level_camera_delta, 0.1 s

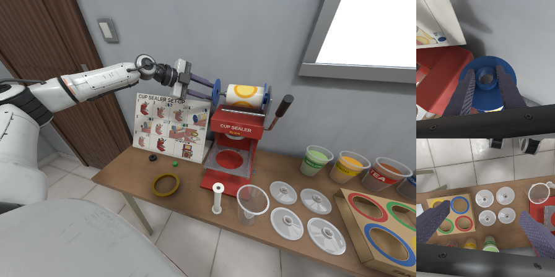R 333 85 91, 0 100 0, -83 0 56, 128. L 17 196 578, 83 42 36, 18 -82 54, 39. Base. Head 34 37. Camera 521, 0 60 80, 100 0 0

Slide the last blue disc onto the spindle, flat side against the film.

R500500500 L503500499500500500491 B500500500
